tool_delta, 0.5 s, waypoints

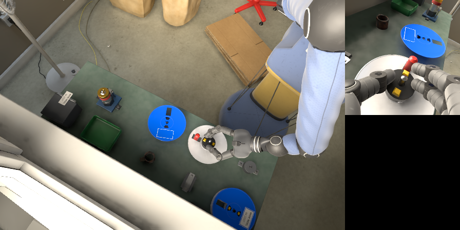R 194 872 220, -76 61 19, 7 -22 97, 27, tips 0 -24 175, 15 25 178, -15 27 178. Base. Camera 1742, 3 93 36, 100 -4 0

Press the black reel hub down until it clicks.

R488497510500499499501t500499500i500498499m500499500 B500500500
